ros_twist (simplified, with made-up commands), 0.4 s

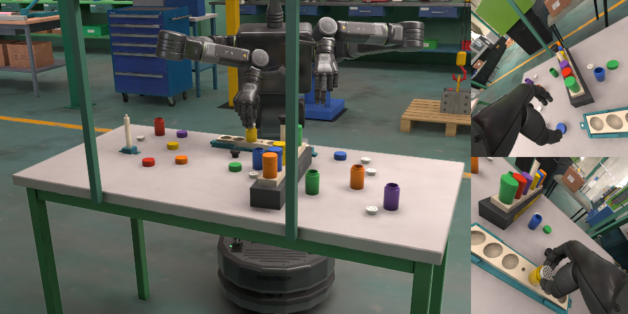R 374 -71 92, 0 0 -100, 95 -31 0, 23, tips 15 25 124, 23 63 125, 6 62 126, -10 43 56, -22 42 50. L 457 158 202, 0 0 -100, -100 0 0, 61, tips 15 -9 124, 24 -85 126, 6 -85 126, -10 -40 66, -22 -39 60. Base. Camera 2219 76 632, -94 -10 -34, -10 99 -3

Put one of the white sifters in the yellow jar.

right_twist: {linear: {x: -0.001, y: 0.001, z: -0.016}, angular: {x: 0.00, y: 0.00, z: 0.00}}
right_gripper: {position: 0.008}
right_thumb: {thumb_x: 0.000, thumb_y: 0.016, thumb_z: -0.008}
right_index: {index_x: 0.000, index_y: -0.011, index_z: -0.007}
right_middle: {middle_x: 0.001, middle_y: -0.009, middle_z: -0.006}
right_ring: {ring_x: 0.000, ring_y: 0.000, ring_z: 0.000}
right_little: {little_x: 0.000, little_y: 0.000, little_z: 0.000}
left_twist: {linear: {x: 0.000, y: 0.000, z: 0.000}, angular: {x: 0.00, y: 0.00, z: 0.00}}
left_gripper: {position: 0.061}
left_thumb: {thumb_x: 0.000, thumb_y: 0.000, thumb_z: 0.000}
left_index: {index_x: 0.000, index_y: 0.000, index_z: 0.000}
left_middle: {middle_x: 0.000, middle_y: 0.000, middle_z: 0.000}
left_ring: {ring_x: 0.000, ring_y: 0.000, ring_z: 0.000}
left_little: {little_x: 0.000, little_y: 0.000, little_z: 0.000}
cmd_vel: {linear: {x: 0.000, y: 0.000}, angular: {z: 0.000}}
